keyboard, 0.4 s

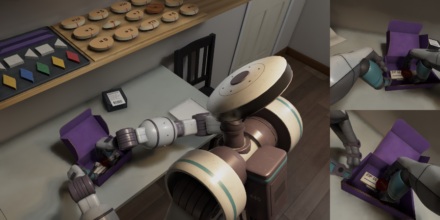R -195 1240 921, 0 100 1, -80 -1 59, 43, tips 21 23 153, 30 89 155, 6 83 154. L -250 1205 805, 36 79 50, 88 -11 -47, 24, tips 28 -35 153, 30 -78 154, 6 -81 155. Base. Camera 2087, 5 69 72, 100 -7 0

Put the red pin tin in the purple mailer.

R> s1 z2 thumb -1 -13 2 index 1 11 2 middle 0 3 0
